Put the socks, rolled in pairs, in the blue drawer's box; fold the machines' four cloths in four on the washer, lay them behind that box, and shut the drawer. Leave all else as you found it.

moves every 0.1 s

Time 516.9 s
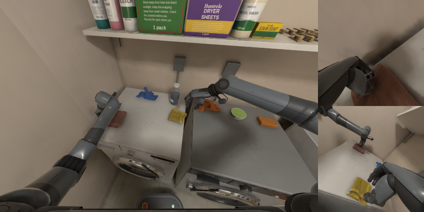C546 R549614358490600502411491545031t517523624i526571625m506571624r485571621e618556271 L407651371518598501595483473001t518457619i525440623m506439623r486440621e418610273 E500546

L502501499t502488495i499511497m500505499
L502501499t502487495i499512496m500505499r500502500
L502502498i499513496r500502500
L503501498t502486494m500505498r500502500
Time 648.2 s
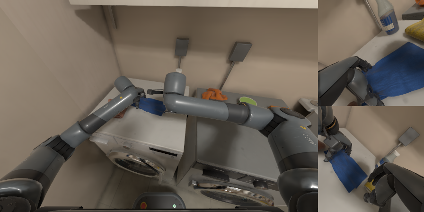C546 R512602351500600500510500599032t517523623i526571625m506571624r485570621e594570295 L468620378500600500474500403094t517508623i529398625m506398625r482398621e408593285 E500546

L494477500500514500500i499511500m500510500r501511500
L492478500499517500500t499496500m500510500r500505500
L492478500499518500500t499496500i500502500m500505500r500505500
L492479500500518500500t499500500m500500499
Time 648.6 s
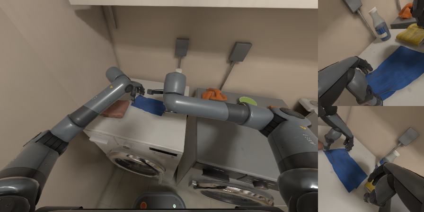C546 R512602351500600500510500600032t517523623i526571625m506571624r485570621e594570295 L465611378500600500452499412076t517501624i528408625m506407625r483406621e404587286 E500546

L493481500500515500500t500494501i500504500m500501500
L496488500500509499500t500498500i500501500
Lt500494500i500501500m500502500
L500500500500500500500t501488500i500504500m500505500
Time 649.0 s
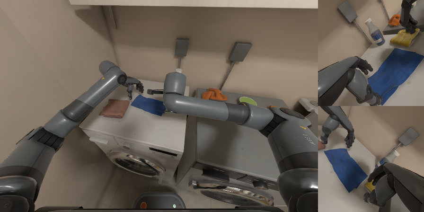C546 R512602351500600500510500599032t517523623i526571625m506571624r485570621e594570295 L463606378500600500439500421071t517497624i528410625m506408625r483408621e402584287 E500546

Lt500501500i500500499m500501500
R499500501500498500500t500498500i500503500m500502500r500503500 L499499499t500501499i500501499m500503500r500504500
R494502506500492500500 L492496495t500499499i500504500m500507500r501509500
R489504510500486500500i500502500 L485493490500499500500t500491499i499511500m500512500r501512500
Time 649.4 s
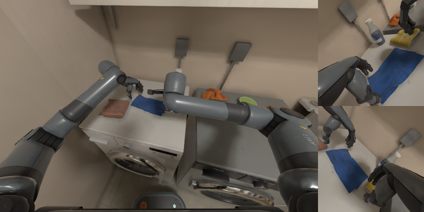C546 R510602352501600500505500600034t517521623i526573625m506572624r485572621e593569295 L462605378500600500440500420065t517494624i527412624m506413624r484412621e401584286 E500546

R486504512500483501500 L482492488500498500500t500489500i499513500m500512500r501512500
R486504512501482501500 L481491489t500496500i500503500m500501500r500505500
R486504512501482500500 L482492489499499500500t501487499i500506500m500502500r500504500
R487505513500482500500 L483491489499499500500t500498500i500502500m500502500
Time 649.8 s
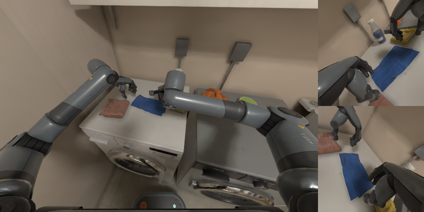C546 R504604358501600500478500598036t517521623i526573625m506573624r485573621e592569296 L454601373500600500441500419046t517484623i526421625m506420625r485422621e395583281 E500546

R487504513500482501500 L482491489500499500500t500495500i500505500e486493488
R487504512501483501500 L482491489500499500500t500488498i499510499m500507499
R486504512501483500500 L482492489500498500500t499502500i500499500m500501500
R486505512500482500500 L484493490i500497500
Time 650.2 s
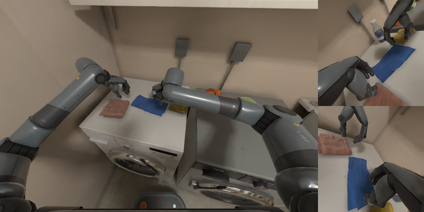C546 R498606363501600500453500588036t517521623i526573625m506573624r485573621e589569298 L446598368500600500443500418029t517474622i526430624m506427624r485424621e390581276 E500546

R487504513500482501500e491494507 L490495494
R487504513500483501500
R487504513501483500500 Lm500499500
R487506512501483500500
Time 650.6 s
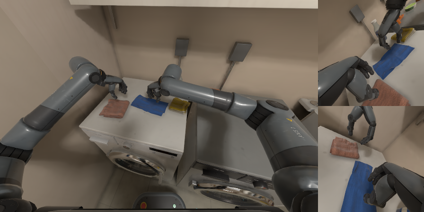C546 R492608369500600500431500572036t517521623i526573625m506573624r485573621e584567301 L443596366500600500443500418041t516482623i526424624m506425624r485424621e388580274 E500546

R488510510500484500500
R489515508500485500500
R489516508501486501500
R490516509501486501500
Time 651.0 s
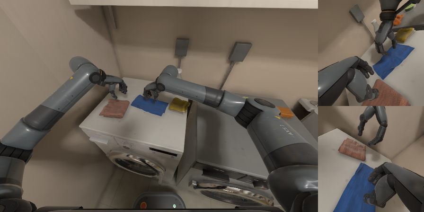C546 R488613373500600500417501556036t517521623i526573625m506573624r485573621e577568304 L443596366500600500443500418041t516482623i526424624m506424624r485424621e388580274 E500546

R490517509500486500500
R490516508500487500500
R494514505
R499513501501498500500
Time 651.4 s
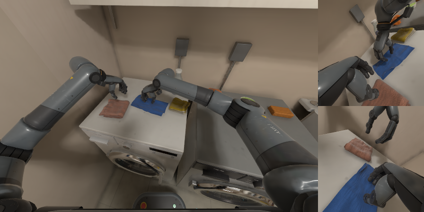C546 R484621376500600500408500538036t517521623i526573625m506573624r485573621e570570306 L443596366500600500443500418041t516482623i526424624m506424624r485424621e388580274 E500546

R501513499
R501511500
R500506500
R500502500
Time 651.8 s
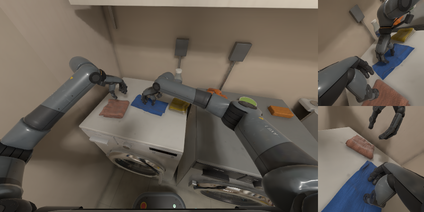C546 R484626376500600500408500538036t517521623i526573625m506573624r485573621e569572305 L443596366500600500443500418041t516482623i526424624m506424624r485424621e388580274 E500546

hold
hold
R500501500t500502500i500497500m500498500r500498500
Rt501505500m500499500r501494500
Rt501512498i500494499m500497499
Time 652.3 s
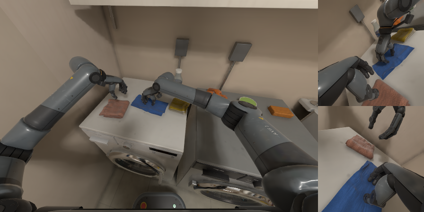C546 R484626376500600500408500538033t517522623i526571625m506572624r485571621e569572305 L443596366500600500443500418041t516482623i526424624m506424624r485424621e388581274 E500546

Rt502519496i499491498m500495499
Rt501517496i499491498m500494499r500497500
R500501500t501513496i499492498m500495499r500497500
Rt500507498i500495499m500495499r500496500
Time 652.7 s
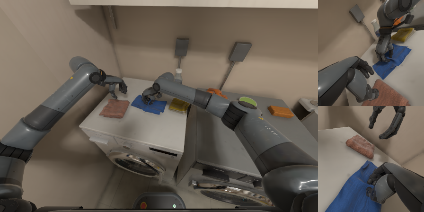C546 R484626376500600500408500538008t518540620i525562622m506566623r486566621e569572305 L443596366500600500443500418041t516482623i526424624m506424624r485424621e388580274 E500546

Rt500505499i500496500r500496500
Ri500497500m500496500
Rt501506498i500496499m500495499r500497500
Rt501507498i500495499m500495499r500497500
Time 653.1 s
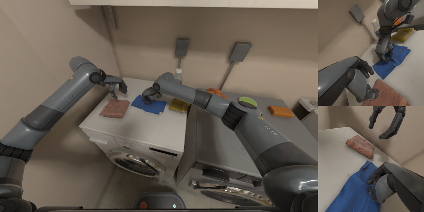C546 R484626376500600500408500538004t518541620i525560623m506564623r486562621e569572305 L443596366500600500443500418041t516482623i526424624m506424624r485424621e388580274 E500546

Rm500495499
Ri500495499r500498500
Rt501506498i500494498m500496499r500498500
Rt501506498
Rr500498500
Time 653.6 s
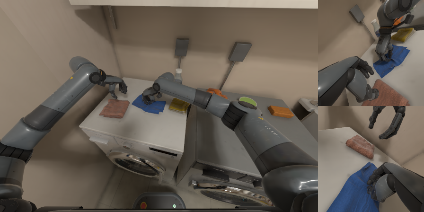C546 R484626376500600500408500538000t518543619i525559623m506561623r486559621e569572305 L443596366500600500443500418041t516482623i526424624m506424624r485424621e388580274 E500546

Rt501507498i499494498m500496499
hold
Ri499493498
Rm500496499
R500500500r500499500
R500495500t501508498i499492498m500495499
R500491500t501508497
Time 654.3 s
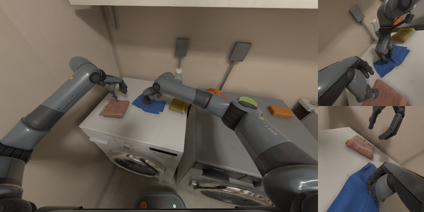C546 R484626376500600500408500538000t518544620i525559624m506560624r487557621e569572305 L443596366500600500443500418041t516482623i526424624m506424624r485424621e388580274 E500546

R500488500i499492497r500499500
R500487500t501509496i499491497m500494498r500498500e502491502
R500486500
R500487500t501509497
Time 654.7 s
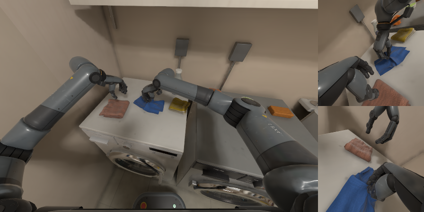C546 R484620376500600500408500538000t518544620i524558624m506557624r487555621e570569306 L443596366500600500443500418041t516482623i526424624m506424624r485424621e388580274 E500546

R500488500
R500489500i499491497
R500493499t501510496r500499500
hold
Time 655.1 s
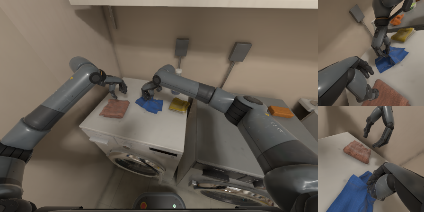C546 R484616376500600500408500538000t518544621i524558624m506557624r487554621e570567306 L443596366500600500443500418041t516482623i526424624m506424624r485424621e388581274 E500546

Ri499490496m500496498
hold
R500498500
R500492500
R499486500
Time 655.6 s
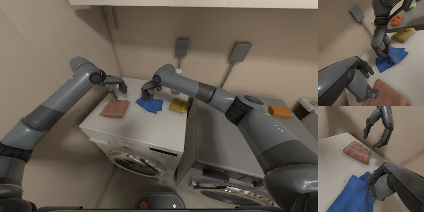C546 R484614376500600500408500538000t518544621i524558624m506557624r487554621e571566306 L443596366500600500443500418041t516482623i526424624m506424624r485424621e388580274 E500546

R499484500
R499484500
R499484500
R499484500
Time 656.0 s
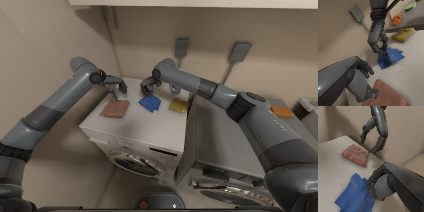C546 R483607376500600500408500538000t518544621i524558624m506557624r487554621e570563307 L443596366500600500443500418041t516482623i526424624m506424624r485424621e388581274 E500546

R499483500
R498483500
R498484500
R499484500
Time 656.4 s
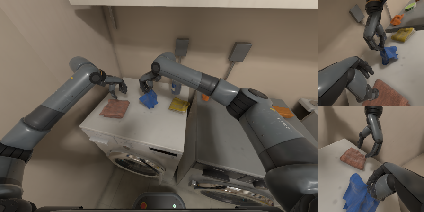C546 R482600376500600500408500538000t518544621i524558624m506557624r487554621e570560308 L443596366500600500443500418041t516482623i526424624m506424624r485424621e388581274 E500546

R499484501
R499485500
R499492499
R500497500
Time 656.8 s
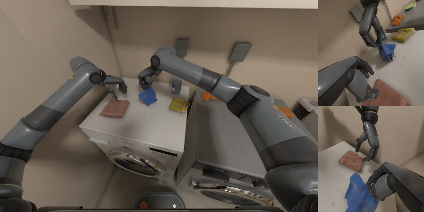C546 R482594377500600500408500538000t518544621i524558624m506557624r487554621e569558308 L443596366500600500443500418041t516482623i526424624m506424624r485424621e388581274 E500546

hold
hold
hold
hold
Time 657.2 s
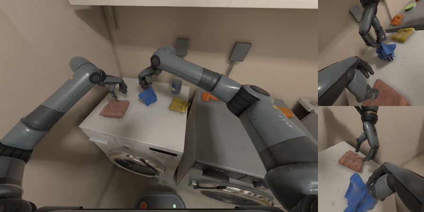C546 R482594377500600500408500538000t518544621i524558624m506557624r487554621e569558308 L443596366500600500443500418041t516482623i526424624m506424624r485424621e388581274 E500546

hold
hold
hold
hold
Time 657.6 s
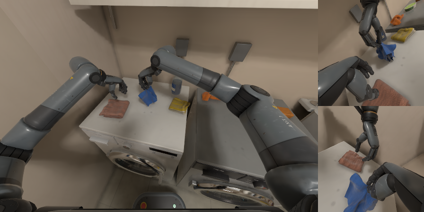C546 R482594377500600500408500538000t518544621i524558624m506557624r487554621e569558308 L443596366500600500443500418041t516482623i526424624m506424624r485424621e388581274 E500546

hold
hold
hold
hold
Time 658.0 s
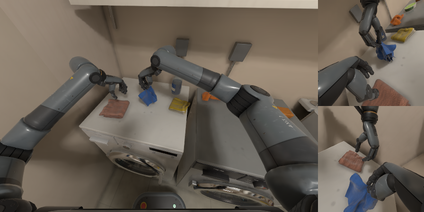C546 R482594377500600500408500538000t518544621i524558624m506557624r487554621e569558308 L443596366500600500443500418041t516482623i526424624m506424624r485424621e388581274 E500546

hold
hold
hold
hold
hold
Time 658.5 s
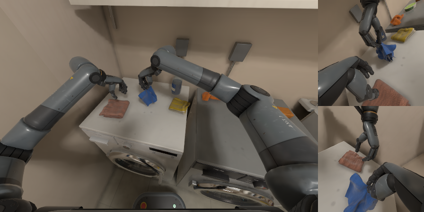C546 R482594377500600500408500538000t518544621i524558624m506557624r487554621e569558308 L443596366500600500443500418041t516482623i526424624m506424624r485424621e388581274 E500546

R495500503501497502500
R489501506502495505500
R487501507502495506500
R488501507502495507500e491502502
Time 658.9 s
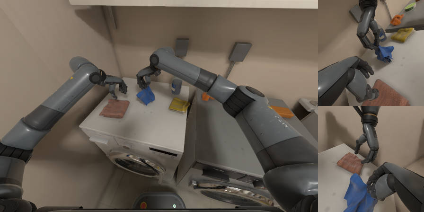C546 R478595379494600502406494533000t518544621i524558624m506557624r487553621e566559309 L443596366500600500443500418041t516482623i526424624m506424624r485424621e388581274 E500546

R488501507502494507500
R488501507502494506500
R490502506502495506500
R492504505502496506500
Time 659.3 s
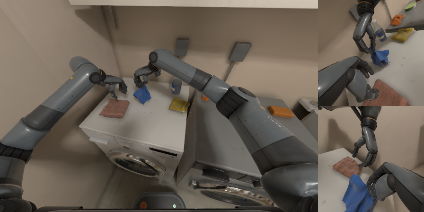C546 R473595382484599504404484524000t518544621i524558624m506557624r487553621e561561309 L443596366500600500443500418041t516482623i526424624m506424624r485424621e388580274 E500546

R497506504502497505500
R502508502501498504500
R506510500501498504500
R509510499501499504500
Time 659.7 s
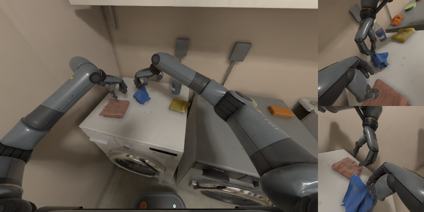C546 R473599383477597505405477520000t518544621i524558624m506557624r487553621e561564308 L443596366500600500443500418041t516482623i526424624m506424624r485424621e388580274 E500546

R512511498501499504500m500496499
R513511497501499504500
R514511496500500504500
R515510496500500504500
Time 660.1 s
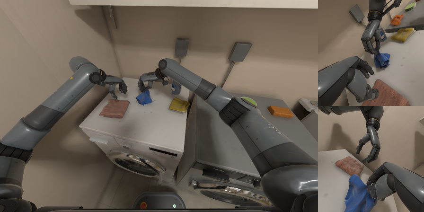C546 R478604382471596506406471519000t518544621i524558624m506557624r487553621e568570306 L443596366500600500443500418041t516482623i526424624m506424624r485424621e388580274 E500546

R516510496501500504500t501511496m500496498r500499500
R516511496501500505500
R516512496501500505500
R517512496501500505500
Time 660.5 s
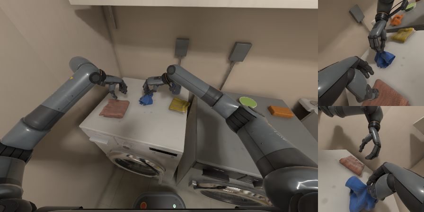C546 R485609380465593508409464519000t518544621i524558624m506557624r487553621e575576302 L443596366500600500443500418041t516482623i526424624m506424624r485424621e388580274 E500546

R517512496501500506500i499489496e515512490
R518512496501500507500m500495498e515512489
R517512496501500507500
R517511496501500506500
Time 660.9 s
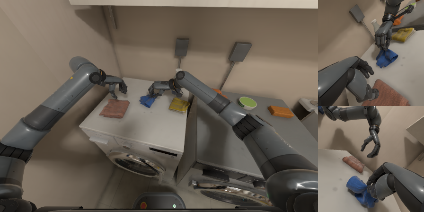C546 R492614378456589509413455518000t518544621i524558624m506557624r487553621e581582297 L443596366500600500443500418041t516482623i526424624m506424624r485424621e388580274 E500546

R517511496501500505500
R517510496501500505500
R516510496500500505500
R516510496500500504500
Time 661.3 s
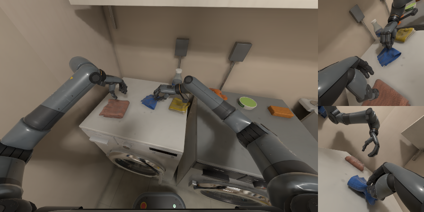C546 R499618376449585511416448518000t518544621i524558624m506557624r487553621e585587292 L443596366500600500443500418041t516482623i526424624m506424624r485424621e388580274 E500546

R517509496501500504500
R515508496501499504500
R509506498
hold
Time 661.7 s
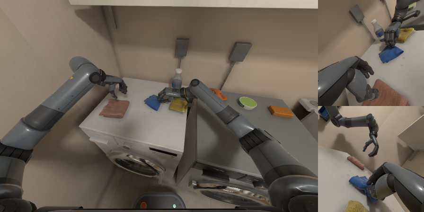C546 R505622375445583511419444516000t518544621i524558624m506557624r487553621e587590289 L443596366500600500443500418041t516482623i526424624m506424624r485424621e388580274 E500546

R500500500
hold
hold
R501499500500501497500t500505498i500494498m500499499r500503501
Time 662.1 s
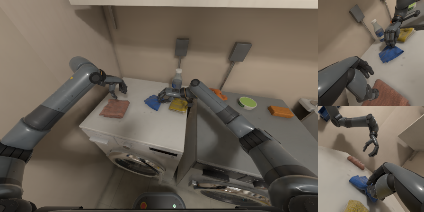C546 R505622375445583511419444516000t518544621i524558624m506557624r487553621e587590289 L443596366500600500443500418041t516482623i526424624m506424624r485424621e388580274 E500546

R501498499499501495500t499493501i500502500m500504500r499509501
R503496498t499485502i501507500m500508500r499508500
R506494498500500499500t499483502i501508500m500509500r499508499
R508492498t500489502m500506501r499506500
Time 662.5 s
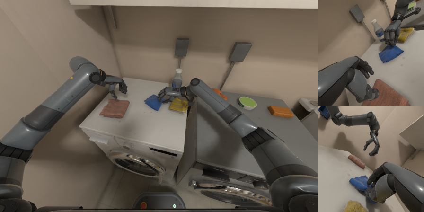C546 R506620374449585511417448517014t517532623i525563624m506563624r486561621e589589288 L443596366500600500443500418041t516482623i526424624m506424624r485424621e388580274 E500546

R510491498500500499500
R513485495499504497500e519488494
R516478491498509495500r500501500
R517474490498511494500
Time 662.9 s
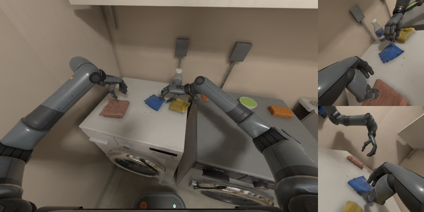C546 R512613373453588513416452524022t517528624i525566624m506566625r486565621e597584285 L443596366500600500443500418041t516482623i526424624m506424624r485424621e388580274 E500546

R518475489498511494500
R520480489498513496500
R521487488498515497500
R521490488498515498500
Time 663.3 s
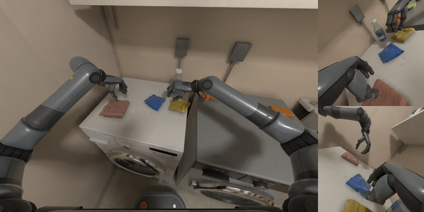C546 R520605369462591518418458539022t517528624i525566624m506566625r486565621e609575277 L443596366500600500443500418041t516482623i526424624m506424624r485424621e388581274 E500546

R522489488498515499500
R522489487498515499500
R521489487498515498500
R521489488498516498500
